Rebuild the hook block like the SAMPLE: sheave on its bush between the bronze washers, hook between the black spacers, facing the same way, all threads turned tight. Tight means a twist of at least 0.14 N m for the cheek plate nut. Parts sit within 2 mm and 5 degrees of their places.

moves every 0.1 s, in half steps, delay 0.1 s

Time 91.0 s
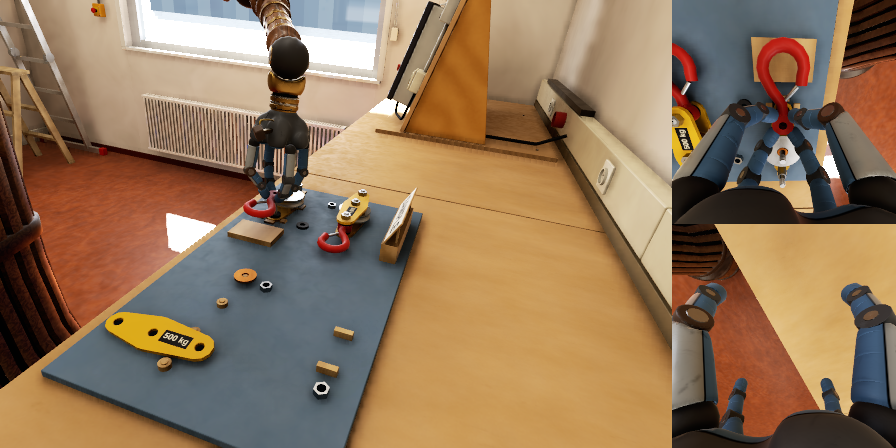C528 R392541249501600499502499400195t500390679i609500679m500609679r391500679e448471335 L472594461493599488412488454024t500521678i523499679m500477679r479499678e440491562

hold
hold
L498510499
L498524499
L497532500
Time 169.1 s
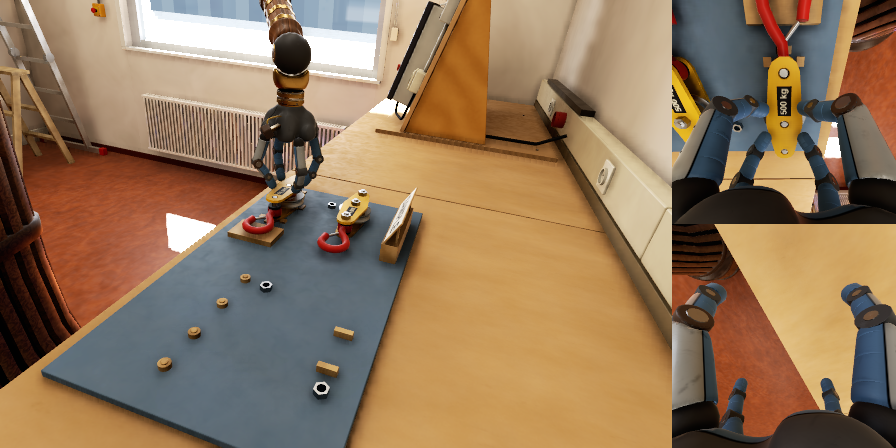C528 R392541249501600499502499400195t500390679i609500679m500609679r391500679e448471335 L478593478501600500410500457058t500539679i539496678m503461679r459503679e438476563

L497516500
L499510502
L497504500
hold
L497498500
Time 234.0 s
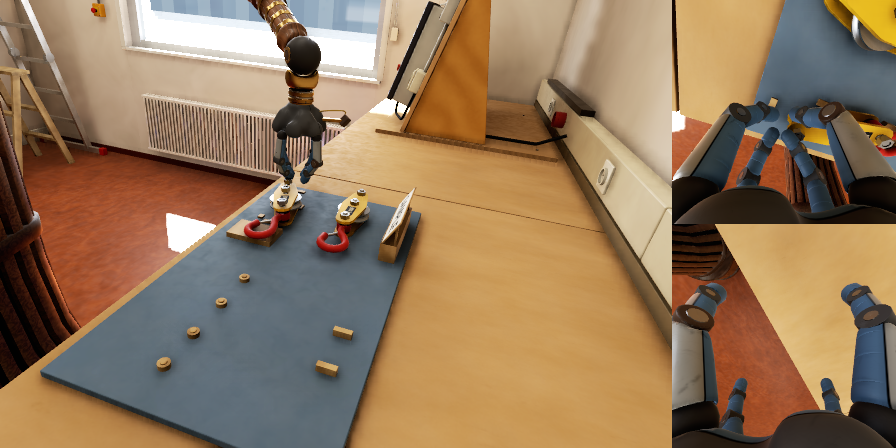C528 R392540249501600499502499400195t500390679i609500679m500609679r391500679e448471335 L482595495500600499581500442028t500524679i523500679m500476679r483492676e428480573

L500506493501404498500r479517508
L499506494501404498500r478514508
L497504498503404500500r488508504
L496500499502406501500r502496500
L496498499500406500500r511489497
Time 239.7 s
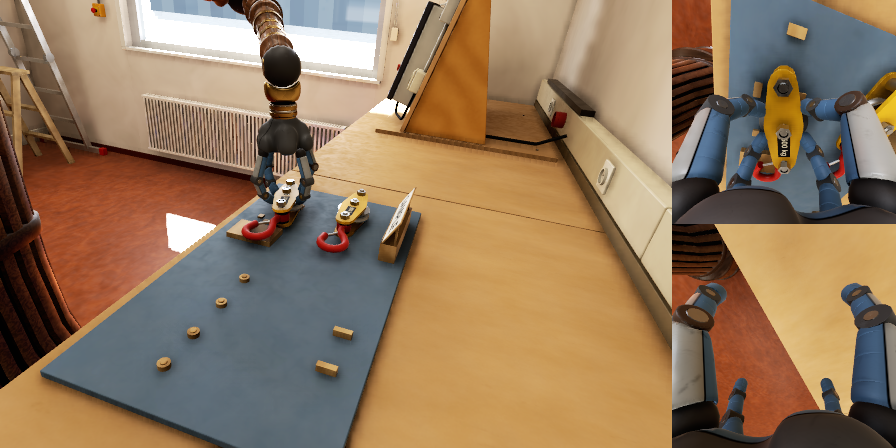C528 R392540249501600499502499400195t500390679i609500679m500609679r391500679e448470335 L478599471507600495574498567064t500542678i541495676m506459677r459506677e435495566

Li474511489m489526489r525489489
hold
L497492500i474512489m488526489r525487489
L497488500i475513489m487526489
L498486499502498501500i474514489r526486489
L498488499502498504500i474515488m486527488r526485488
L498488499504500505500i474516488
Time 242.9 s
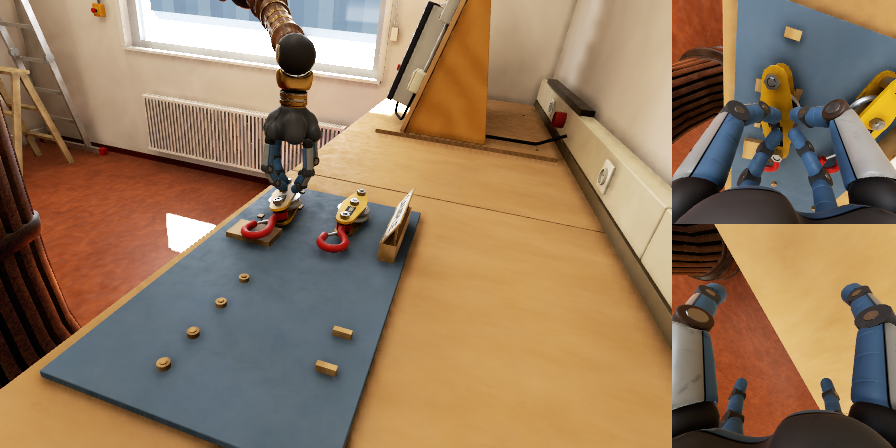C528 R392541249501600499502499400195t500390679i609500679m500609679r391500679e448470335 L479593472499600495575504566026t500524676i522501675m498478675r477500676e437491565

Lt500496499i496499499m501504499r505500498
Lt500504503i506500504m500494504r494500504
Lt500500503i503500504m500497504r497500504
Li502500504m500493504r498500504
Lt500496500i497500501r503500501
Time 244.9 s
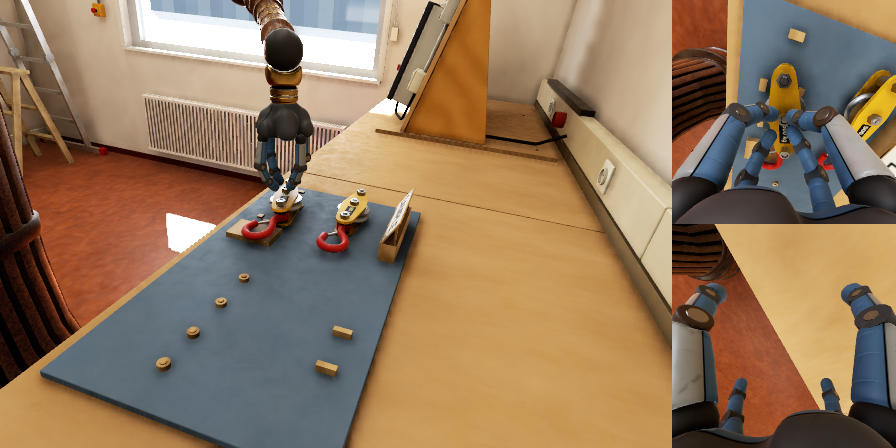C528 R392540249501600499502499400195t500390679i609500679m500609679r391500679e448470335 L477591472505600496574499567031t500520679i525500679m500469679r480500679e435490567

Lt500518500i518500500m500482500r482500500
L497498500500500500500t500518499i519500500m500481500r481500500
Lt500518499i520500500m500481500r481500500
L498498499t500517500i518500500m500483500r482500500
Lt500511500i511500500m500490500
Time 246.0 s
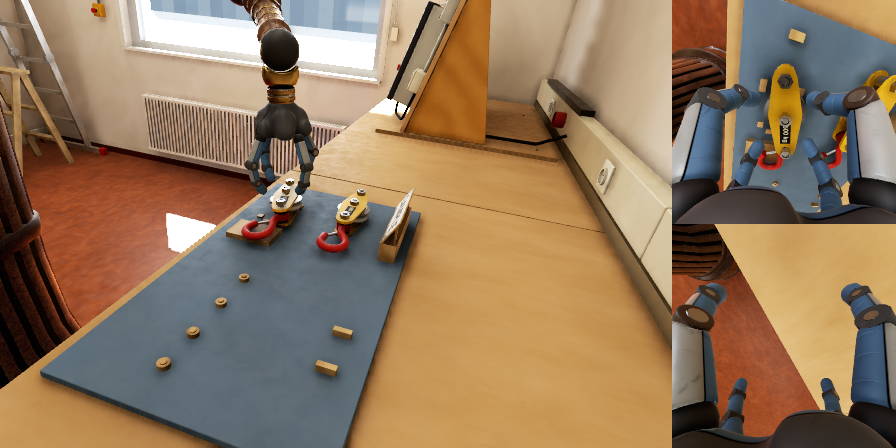C528 R392541249501600499502499400195t500390679i609500679m500609679r391500679e448470335 L476591472507600496574498567096t500556679i556500679m500440679r445500679e434490568

hold
L498508499
L501520498
L501526498500498500500
L501524498
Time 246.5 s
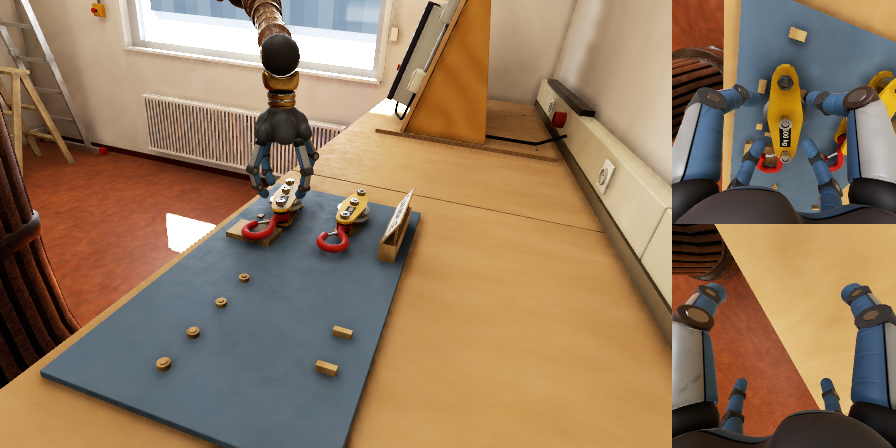C528 R392541249501600499502499400195t500390679i609500679m500609679r391500679e448470335 L477594472507600496574498567092t500556679i556500679m500444679r445500679e434491567

L498520499
L498516499
L500510500
hold
hold
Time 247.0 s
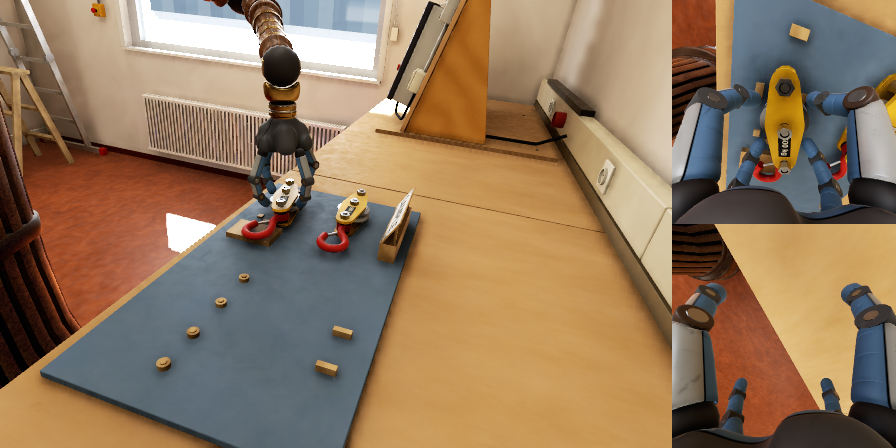C528 R392541249501600499502499400195t500390679i609500679m500609679r391500679e448470335 L477599472507600496574498568092t500556679i556500679m500444679r445500679e435495566

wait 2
Lt500497500i497500500m500504500r504500500
Lt500495500i495500500m500506500r505500500
Li495500500r505500500
Lt500495500i495500500m500506500r505500500
Lt500495500i495500500m500506500r505500500
Lt500495500i495500500m500506500r505500500
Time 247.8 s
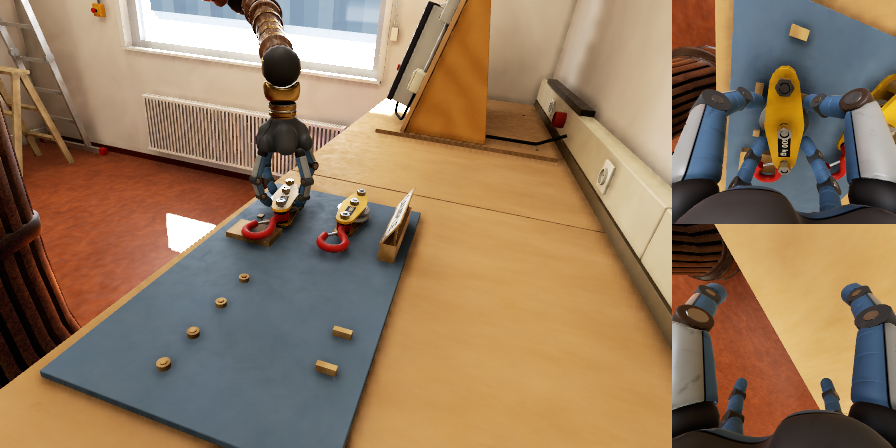C528 R392541249501600499502499400195t500390679i609500679m500609679r391500679e448470335 L477599472507600496574498568079t500549679i551500679m500451679r450500679e435495567

Lt500495500i495500500m500506500r501500500
Lt500495500i495500500m500501499
Lt500501500i495500500
Lt500499499i499500499m499504498r503500499
Lt500490496i487500495m499518494r516500495
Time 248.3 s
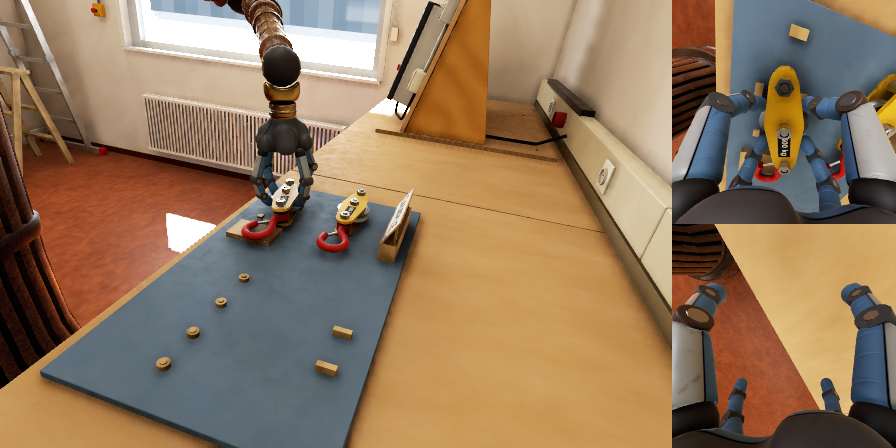C528 R392541249501600499502499400195t500390679i609500679m500609679r391500679e448470335 L477599472507600496574498568074t500546679i545500679m500453679r451500679e435495567

Lt500480493i476500490m499529490r527500490
Lt500476490i469501486m499534485r533499485
Lm497532486r530496487
Li472505488m494530487r527494489
Lt500481492r525493489
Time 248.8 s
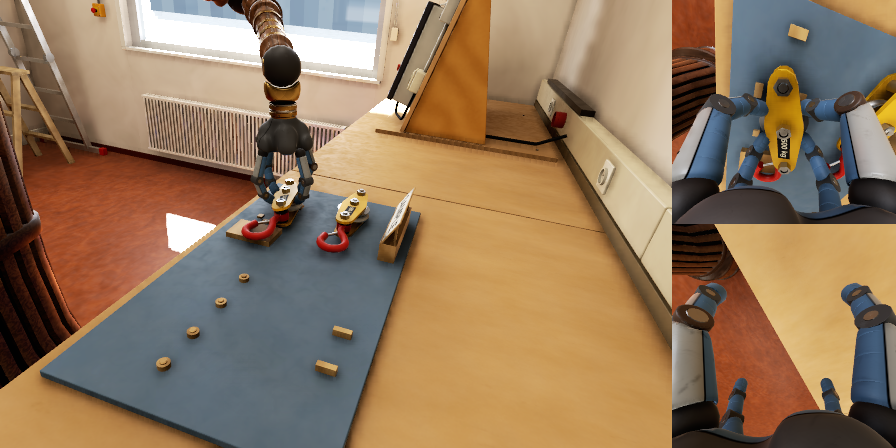C528 R392540249501600499502499400195t500390679i609500679m500609679r391500679e448470335 L477599472507600496574498567061t500541677i540498677m504460677r460504677e435495566

Li473506488m493528487
Lr525492489
L496498499502500501500
L496496499503500502500i473507488m492528487r525491489
L497494500502500504500
L497492500502500504500i473510488r525489490
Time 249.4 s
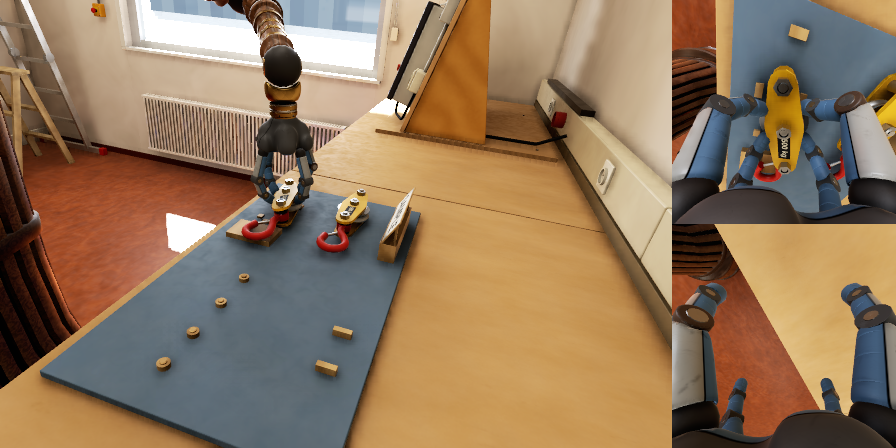C528 R392541249501600499502499400195t500390679i609500679m500609679r391500679e448470335 L477599472506600496574498567061t500541677i540497677m504460677r459504677e436495566

L496490499503500502500
L497488498505500503500i473512487m491528487r525488489
L498486499
L498486499502500504500i473514487r525487489
L497484500502500504500
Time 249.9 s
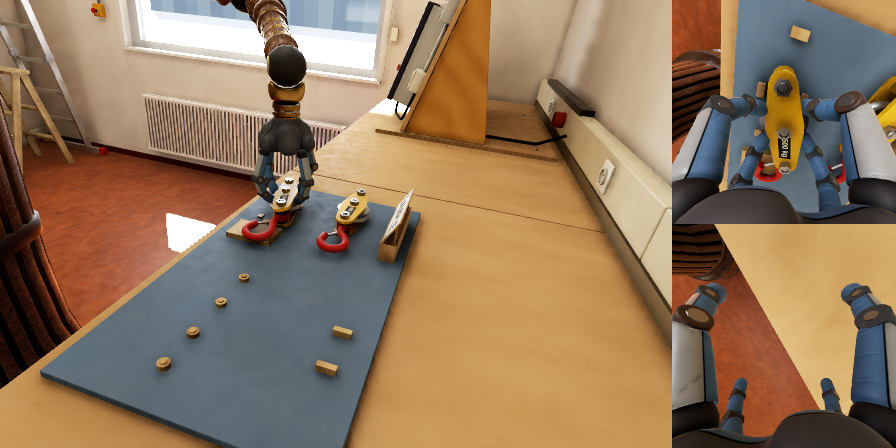C528 R392540249501600499502499400195t500390679i609500679m500609679r391500679e448470335 L477598472502600499574499567062t500541677i540496677m504460678r460504677e438494564

L500484503i473515487m489528487r525486489
L503486507
L505486513500500500500i472516486m488529486r525485488
L506486516
L509478516i472517486m487529486r525484488
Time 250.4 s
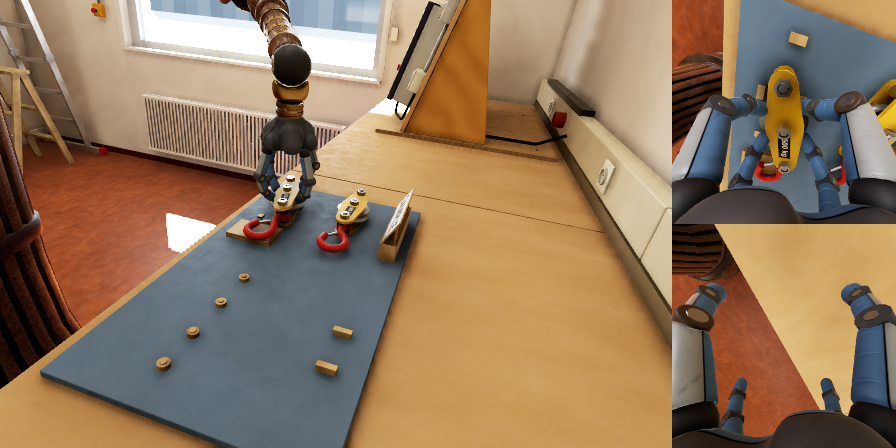C528 R392540249501600499502499400195t500390679i609500679m500609679r391500679e448470335 L478598473500600500574500567063t500541677i541496677m504459678r459503677e438493564

L507478515
L507484515i473503488m496530486r526497488
L505488513
L505488513
L501488508
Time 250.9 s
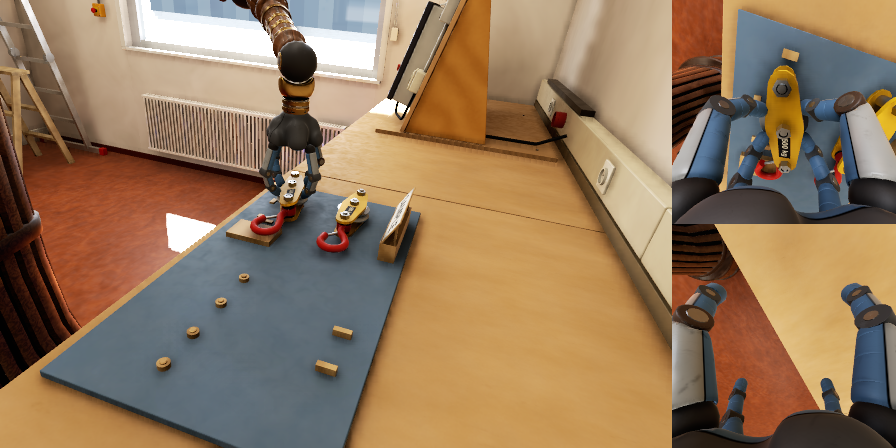C528 R392540249501600499502499400195t500390679i609500679m500609679r391500679e448470335 L481596478500600500574500567057t500539677i537494677m507463677r460504677e436491566

hold
hold
L496490499498502499500
L496490499498504499500
L493490500500506500500
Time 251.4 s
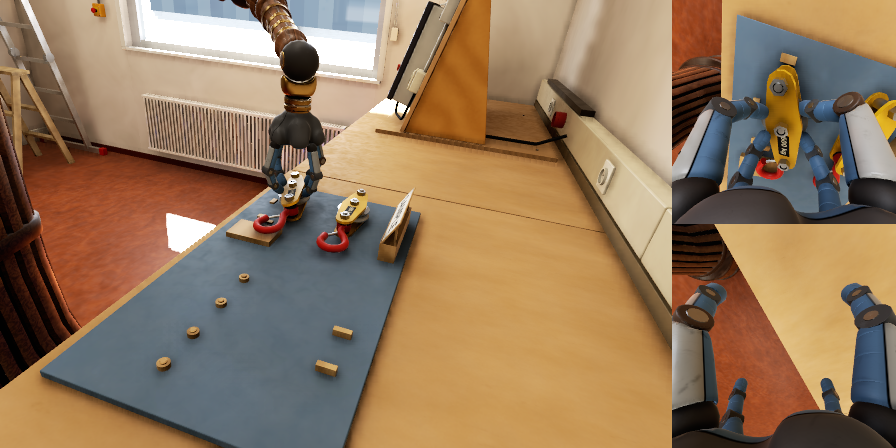C528 R392540249501600499502499400195t500390679i609500679m500609679r391500679e448470335 L481596479500600499574501567056t500539677i537494677m506463677r460504677e435491567

L493488500501508498500
L491490499501506498500
L493490500500506500500
L493490500500506500500
L493490500500506500500
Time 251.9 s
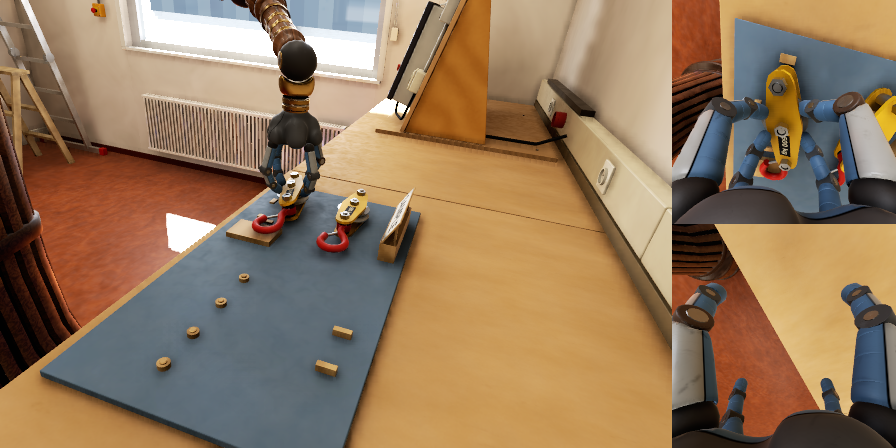C528 R392540249501600499502499400195t500390679i609500679m500609679r391500679e448470335 L480596479500600500578501563056t500539677i537493677m506463677r460505677e435490567

L493490500500508500500
L493490500501508498500
L493490500500506497500
L493490500498506499500
L493490500500506500500
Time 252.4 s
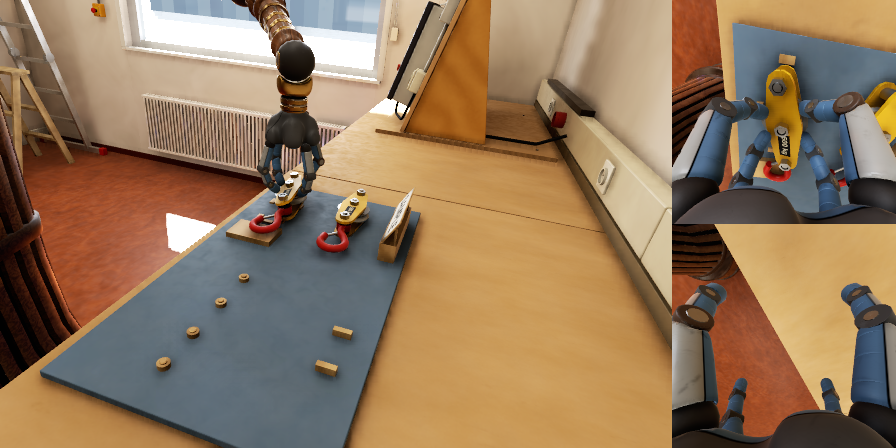C528 R392540249501600499502499400195t500390679i609500679m500609679r391500679e448470335 L479597479500600499581500558056t500539677i537493677m506463677r460505677e434490567

L493488500500506500500
L494488498501506498500
L494488498501506498500
L493488500500506500500
L492490501500506500500
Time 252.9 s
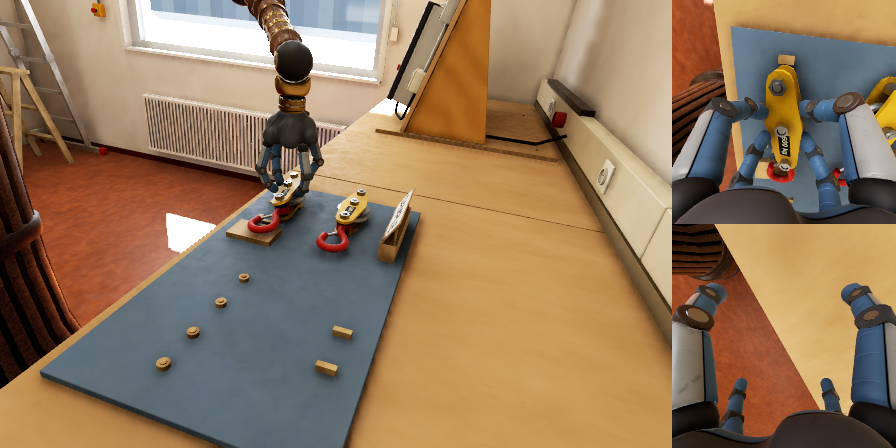C528 R392540249501600499502499400195t500390679i609500679m500609679r391500679e448470335 L478597480500600500584500554056t500539677i537493677m506463677r460505677e434489567

L493490500498508499500
L493488500498508499500
L493488500500506500500
L493488500500506500500
L493488500498506499500
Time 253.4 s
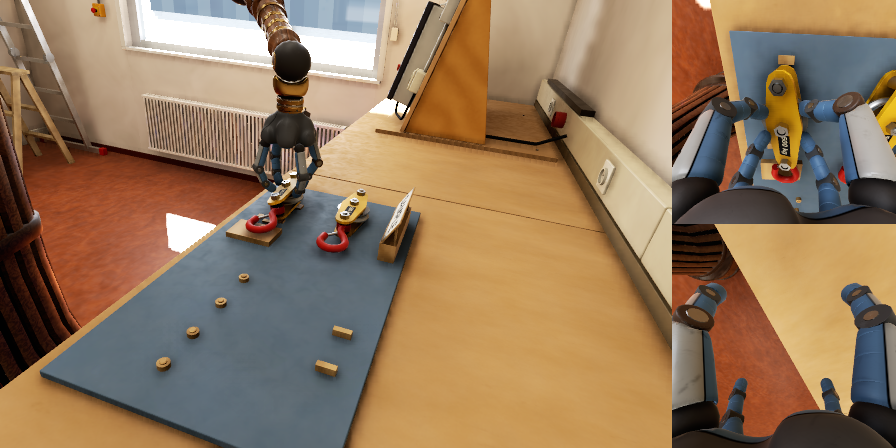C528 R392540249501600499502499400195t500390679i609500679m500609679r391500679e448470335 L477597480500600500588500548056t500539677i537493677m506463677r460505677e434489568

L494488501498506499500
L494488501498506499500
L494488501498506499500
hold
L496488499
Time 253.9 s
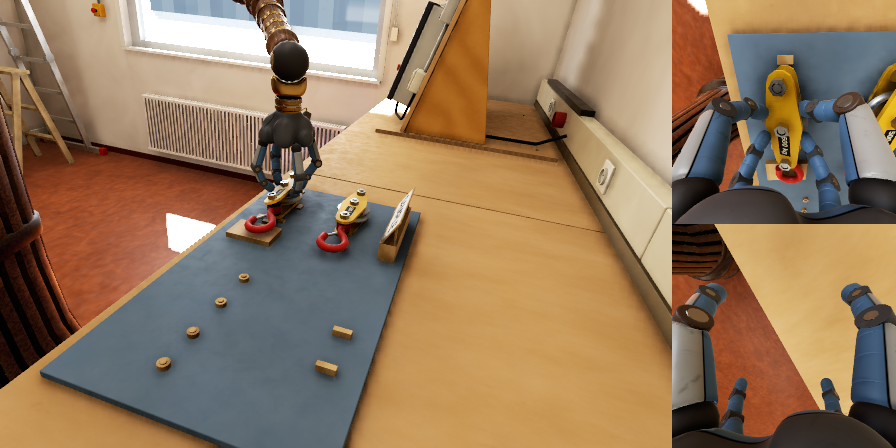C528 R392540249501600499502499400195t500390679i609500679m500609679r391500679e448470335 L476597480500600500590500543056t500539677i537493677m506463677r460505678e433489568

hold
hold
hold
hold
L497488498
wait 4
L496488499500502500500
L493488500500504500500
L493486500498504499500
L496486499498504499500
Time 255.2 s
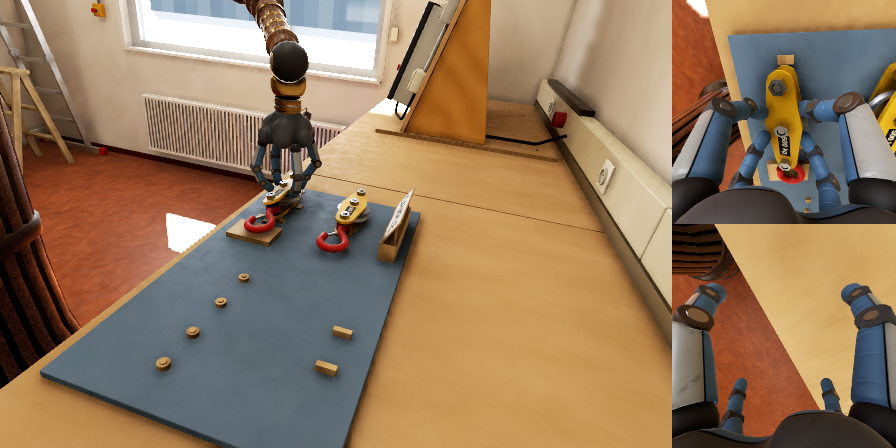C528 R392540249501600499502499400195t500390679i609500679m500609679r391500679e448470335 L476597480500600500591500542056t500539677i537493677m506463677r460505678e434488568

L496488499
L498490499499502502500
L498490499499502504500
L500488497501500506500
L500488497501500506500
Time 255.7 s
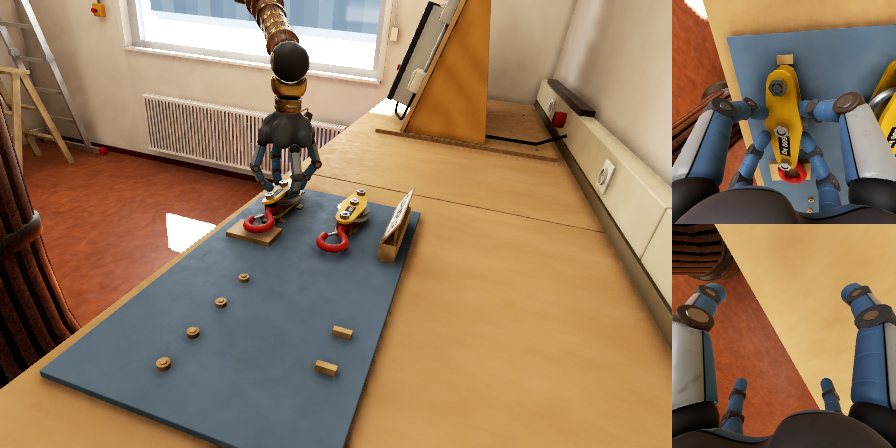C528 R392540249501600499502499400195t500390679i609500679m500609679r391500679e448470335 L476597480498600500592501540055t500539677i537493677m506464677r460505678e434488568

L500490497
L500490497500500503500
L500490500501500506500
L501490498501500506500
L500490497502500504500
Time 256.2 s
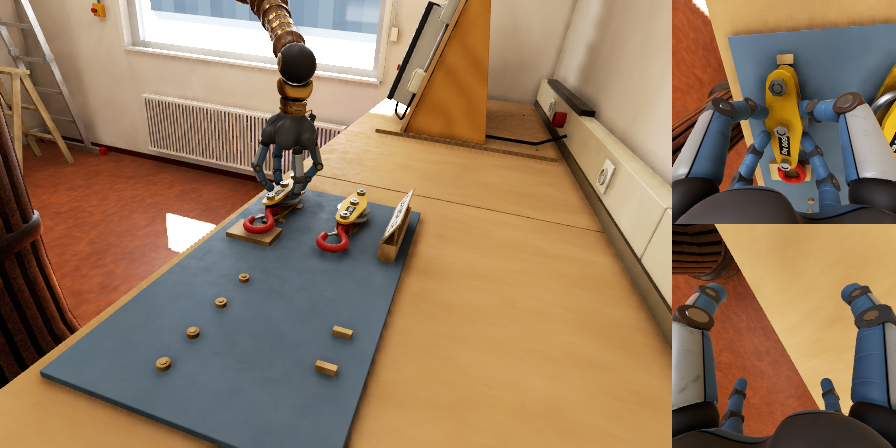C528 R392540249501600499502499400195t500390679i609500679m500609679r391500679e448470335 L476598480494600502592505540055t500539677i537493677m506464677r460505678e436488566

L500490497502500504500
L500490497501500506500
L501492498
L500492497500500503500
L500492497502500504500
